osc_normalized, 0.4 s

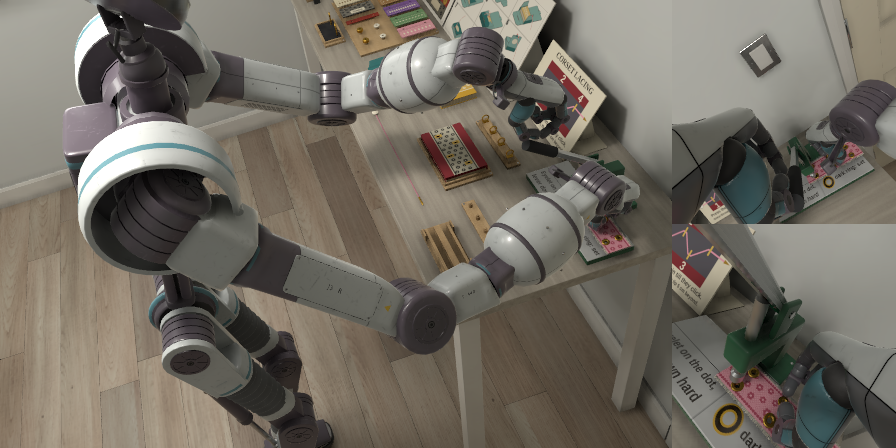R 858 -65 26, -5 11 -99, 94 34 0, 1, tips 24 42 134, 27 73 136, 9 56 80. L 726 8 267, 0 -1 -100, -100 0 0, 0, tips 24 -48 133, 28 -65 135, 9 -55 85. Base. Camera 189 -1028 1293, 6 69 -72, 95 -26 -17

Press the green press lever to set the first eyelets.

[0.001, 0.025, -0.004, 0.000, 0.000, 0.014, 1.00, 0.000, 0.000, 0.000, 0.000, 0.000, 0.000, 0.000, -0.004, 0.010, 0.000, 0.000, 0.000, 0.000, 0.000, 0.000, 1.00, 0.000, 0.000, 0.000, 0.000, 0.000, 0.000, 0.000, 0.000, 0.000, 0.000, 0.000, 0.000]
